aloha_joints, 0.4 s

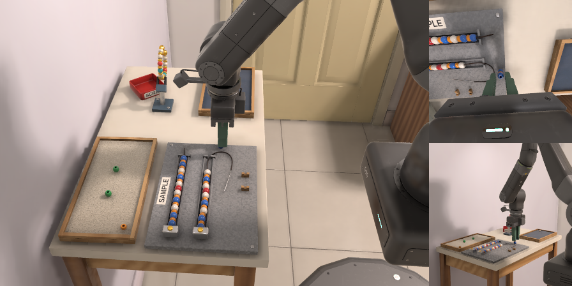R joints 10 44 100 0 36 -11, 477 -138 32, 0 0 -100, 2 -100 0, 20. Torso joints 484. Base. Camera 443 575 637, 6 -75 -66, -100 -7 0
[0.170, 0.772, 1.748, 0.001, 0.620, -0.194, 0.18, 0.484, 0.000, 0.000, 0.000]

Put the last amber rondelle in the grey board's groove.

[0.148, 0.724, 1.734, 0.001, 0.684, -0.147, 0.18, 0.484, 0.000, 0.000, 0.000]
